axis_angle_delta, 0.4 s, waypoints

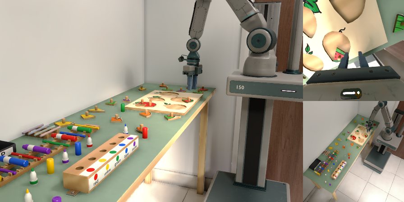R 30 -328 72, 0 -1 -100, -93 37 0, 30. Base. Camera 1512 69 369, -89 -38 -24, -39 92 1

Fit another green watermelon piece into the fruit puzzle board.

position: -16.4 -0.8 -0.1; rotation: 0.00 0.02 1.00 14.6
base: 0.0 0.0 0.0
